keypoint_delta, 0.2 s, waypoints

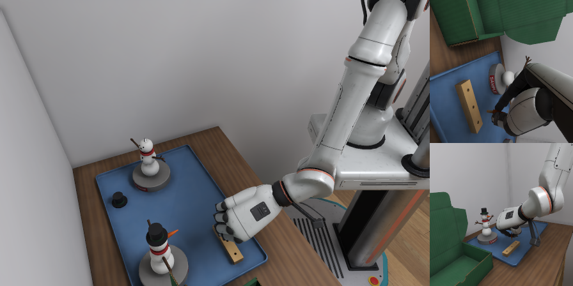R 32 731 464, -50 77 40, -69 -7 -72, 0, tips 21 52 176, 23 77 178, 9 63 90, -14 60 80, -31 59 73. Base. Camera 814, 1 67 74, 100 -1 0

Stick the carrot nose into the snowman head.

R457479528518516487520518485t501510497i501490496m500501499r500500500l500501499 B500500500
